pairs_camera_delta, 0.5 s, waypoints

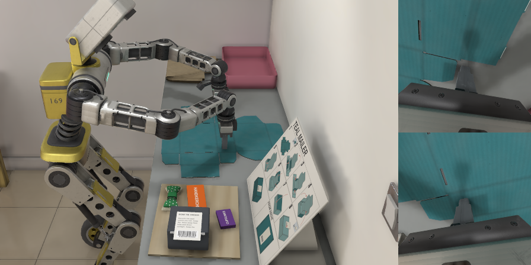R 101 52 1775, 0 85 53, -5 -53 85, 0. L 85 -100 2023, 0 85 53, -6 -53 84, 0. Base. Camera 1001, 0 -85 -53

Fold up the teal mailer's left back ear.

R: position x=-1 y=+6 z=+4 rotation rx=+0.1 ry=-0.2 rz=+0.2 grip=+1 | L: position x=+8 y=+5 z=-13 rotation rx=+0.0 ry=+0.7 rz=+0.5 | base forward=+0 left=+0 turn_left=+0.0
